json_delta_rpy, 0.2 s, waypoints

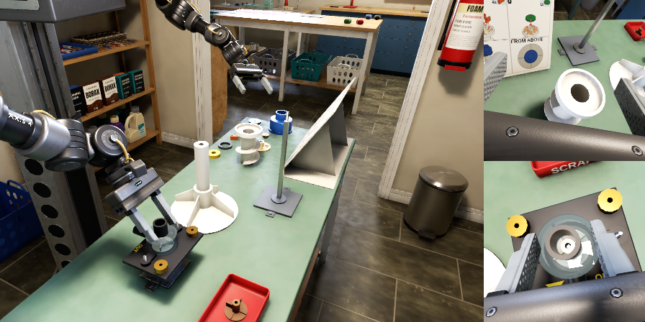R 413 -384 871, 59 -22 -78, -35 -94 0, 52. L 549 246 985, 53 -74 -41, -76 -63 17, 110. Base. Camera 649 -891 1356, -11 86 -51, 99 14 2

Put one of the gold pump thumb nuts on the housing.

{"right": {"position": {"x": 0.2, "y": 0.0, "z": 4.9}, "rotation": {"roll": 0.2, "pitch": 0.5, "yaw": -0.5}}, "left": {"position": {"x": 0.1, "y": 0.1, "z": 0.1}}, "base": {"forward": 0.1, "left": 0.0, "turn_left": 0.0}}
